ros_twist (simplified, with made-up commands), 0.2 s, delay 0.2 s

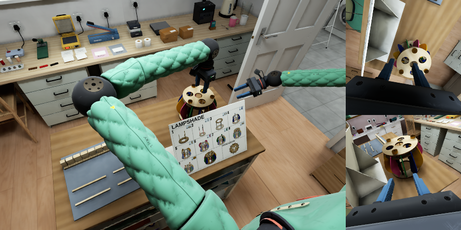R 791 -233 185, 22 84 -49, 97 -25 0, 51. L 763 28 317, 0 0 -100, 97 26 0, 49. Base. Camera 107 410 970, 61 -22 -76, -31 -95 3

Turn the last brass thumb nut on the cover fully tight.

finished: true
